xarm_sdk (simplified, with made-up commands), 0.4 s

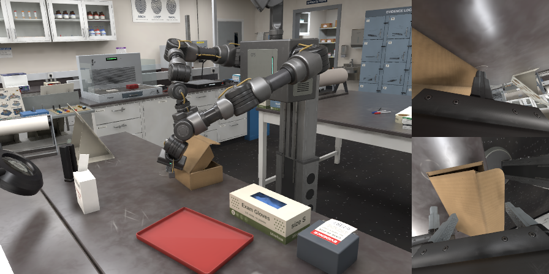R 491 -34 189, -25 13 -96, -97 -7 24, 108. L 628 -12 64, -10 -70 -70, 80 -48 37, 0. Base. Camera 1117 1215 582, -46 -84 -28, -87 49 -4
right.set_servo_cartesian([490.6, -34.0, 188.7, 165.9, 8.0, -88.0])
right.set_gripper_position(832)
left.set_servo_cartesian([627.9, -12.5, 63.8, 152.5, 37.7, 41.2])
left.set_gripper_position(0)
base.move(0.0, 0.0, 0.0)

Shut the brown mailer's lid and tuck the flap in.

right.set_servo_cartesian([482.1, -35.1, 163.1, 167.9, 8.1, -89.0])
right.set_gripper_position(701)
left.set_servo_cartesian([619.4, -14.5, 65.2, 152.5, 37.7, 40.7])
left.set_gripper_position(2)
